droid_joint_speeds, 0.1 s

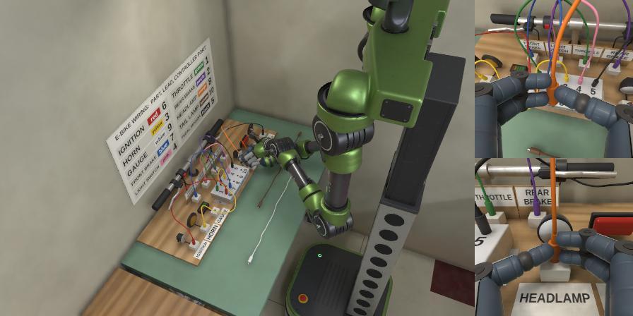R joints 3 -3 56 111 -48 -37, 571 -164 43, 98 1 -18, 3 -100 9, 2, tips 0 -9 127, 12 10 130, -12 11 132. L joints -40 -10 111 -10 -45 118, 510 3 210, 78 24 -58, 18 -97 -17, 3, tips 0 9 127, 12 -11 130, -12 -12 131. Torso joints 766. Base. Camera -56 1001 1390, 35 -60 -72, -90 -44 -7

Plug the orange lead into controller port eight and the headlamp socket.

[-0.01, -0.06, 0.17, -0.08, 0.05, 0.13, 1.00, 0.000, -0.080, 0.045, 0.000, 0.060, 0.030, 0.000, 0.070, 0.035, 0.00, -0.01, 0.02, -0.01, 0.00, 0.01, 1.00, 0.000, 0.000, 0.000, 0.000, 0.000, 0.000, 0.000, 0.000, 0.000, 0.000, 0.000, 0.000, 0.00]
